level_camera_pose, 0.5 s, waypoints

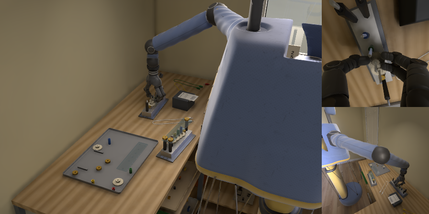R -35 1061 1924, 3 100 0, 73 -2 -69, 24, tips 0 -24 159, 15 21 160, -15 25 160. Base. Camera 1127, 0 50 87, 100 -1 0
R491765731503600500573498431024t500500500i500500500m500500500 B500500500

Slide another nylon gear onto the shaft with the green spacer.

R491755731503600500573498431023t500499500m500497500
